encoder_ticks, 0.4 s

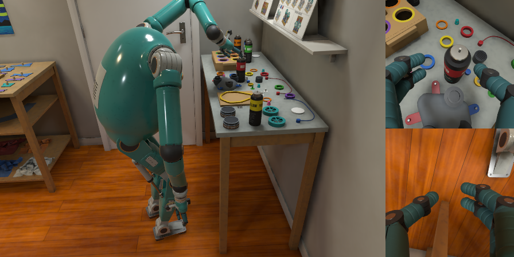R joints 8 35 -61 65 4 -28 -25, 41 -310 314, -1 -1 -100, -1 100 -1, 30, tips 0 -24 145, 12 23 147, -12 23 147. L joints 138 48 -106 120 64 -88 -142, 546 110 988, 70 30 -64, 41 -91 2, 66, tips 0 42 146, 12 -41 147, -12 -41 146. Torso joints 412. Base. Camera -216 -1256 1435, 29 81 -51, 93 -36 -4
2134,2450,1353,2783,2096,1731,1760,30,0,-24,145,12,23,147,-12,23,147,3620,2595,838,3414,2774,1048,429,66,0,42,146,12,-41,147,-12,-41,146,412,0,0,2048

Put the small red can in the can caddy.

2134,2450,1353,2783,2096,1731,1760,29,0,-24,146,12,23,147,-12,23,147,3611,2551,854,3366,2811,1042,426,66,0,42,146,12,-41,147,-12,-41,146,412,0,0,2048
